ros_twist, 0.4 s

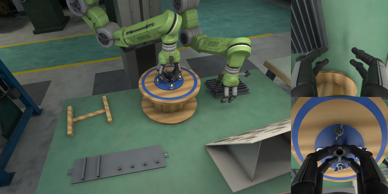R 278 -33 181, 0 0 -100, 29 96 0, 8, tips 18 -11 144, 18 13 145, -18 11 144, -18 -11 145. L 421 198 69, -1 0 -100, 92 -38 -1, 60, tips 18 38 146, 18 -38 146, -18 -38 147, -18 38 147. Base. Camera 824 -364 660, -68 25 -68, 42 90 -9

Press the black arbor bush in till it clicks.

right_twist: {linear: {x: 0.000, y: 0.000, z: 0.001}, angular: {x: 0.00, y: 0.00, z: 0.00}}
right_gripper: {position: 0.034}
right_thumb: {thumb_x: 0.000, thumb_y: -0.044, thumb_z: 0.008}
right_index: {index_x: 0.000, index_y: 0.057, index_z: 0.013}
right_middle: {middle_x: 0.000, middle_y: 0.051, middle_z: 0.010}
right_ring: {ring_x: 0.000, ring_y: -0.056, ring_z: 0.011}
left_twist: {linear: {x: 0.000, y: 0.000, z: 0.000}, angular: {x: 0.00, y: 0.00, z: 0.00}}
left_gripper: {position: 0.061}
left_thumb: {thumb_x: 0.000, thumb_y: 0.000, thumb_z: 0.000}
left_index: {index_x: 0.000, index_y: 0.000, index_z: 0.000}
left_middle: {middle_x: 0.000, middle_y: 0.000, middle_z: 0.000}
left_ring: {ring_x: 0.000, ring_y: 0.000, ring_z: 0.000}
cmd_vel: {linear: {x: 0.000, y: 0.000}, angular: {z: 0.000}}
